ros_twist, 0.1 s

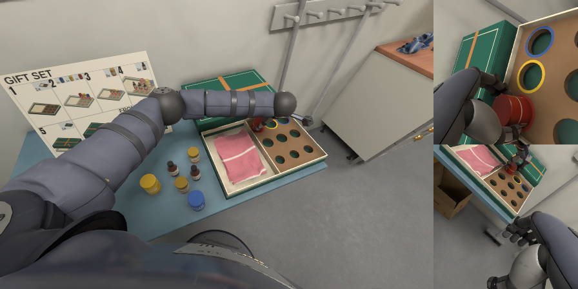R 268 -441 203, 0 0 -100, 71 71 0, 66, tips 15 6 125, 21 87 126, 4 87 125, -13 87 122, -28 89 109. L 600 -43 60, 2 27 -96, -100 8 0, 41, tips 15 -18 124, 24 -74 125, 6 -73 125, -10 -42 56, -22 -41 51. Base. Head 14 55. Camera 120 17 548, 56 14 -82, 24 -97 0

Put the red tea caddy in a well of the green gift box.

right_twist: {linear: {x: 0.000, y: 0.000, z: 0.000}, angular: {x: 0.00, y: 0.00, z: 0.00}}
right_gripper: {position: 0.065}
right_thumb: {thumb_x: 0.000, thumb_y: 0.000, thumb_z: 0.000}
right_index: {index_x: 0.000, index_y: 0.000, index_z: 0.000}
right_middle: {middle_x: 0.000, middle_y: 0.000, middle_z: 0.000}
right_ring: {ring_x: 0.000, ring_y: 0.000, ring_z: 0.000}
right_little: {little_x: 0.000, little_y: 0.000, little_z: 0.000}
left_twist: {linear: {x: 0.000, y: 0.004, z: 0.002}, angular: {x: 0.00, y: 0.00, z: 0.00}}
left_gripper: {position: 0.027}
left_thumb: {thumb_x: -0.006, thumb_y: 0.105, thumb_z: 0.025}
left_index: {index_x: 0.007, index_y: -0.056, index_z: 0.011}
left_middle: {middle_x: 0.001, middle_y: -0.048, middle_z: 0.015}
left_ring: {ring_x: 0.000, ring_y: 0.000, ring_z: 0.000}
left_little: {little_x: 0.000, little_y: 0.000, little_z: 0.000}
cmd_vel: {linear: {x: 0.000, y: 0.000}, angular: {z: 0.00}}
head: {pan: 0.00, tilt: 0.00}
